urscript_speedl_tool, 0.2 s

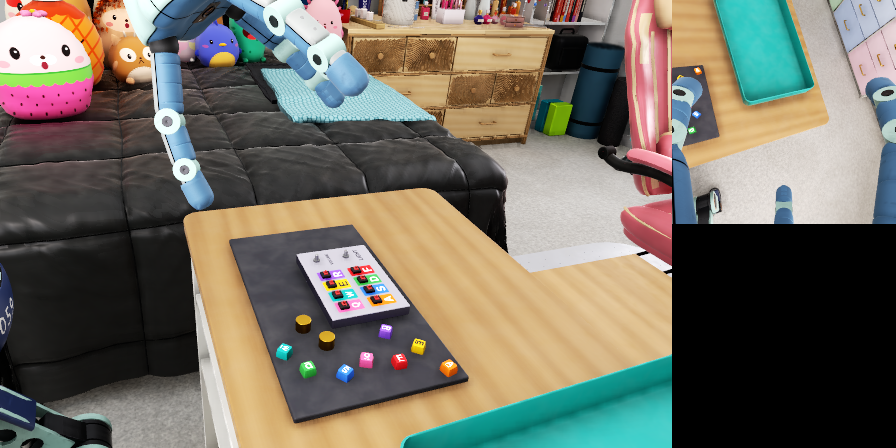R -24 123 364, 64 73 -23, -33 0 -94, 142, tips 0 -82 147, 71 41 147, -71 41 147. Base. Camera 517, 3 49 87, 100 -7 0

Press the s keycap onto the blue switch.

speedl(in_tool([-0.003, -0.013, 0.018, 0.05, -0.05, -0.01]), a=5)
rq_move(20)
set_thumb([0.000, 0.060, 0.000])
set_index([-0.050, -0.030, 0.000])
set_middle([0.050, -0.030, 0.000])
set_base([0.002, 0.000, 0.00])
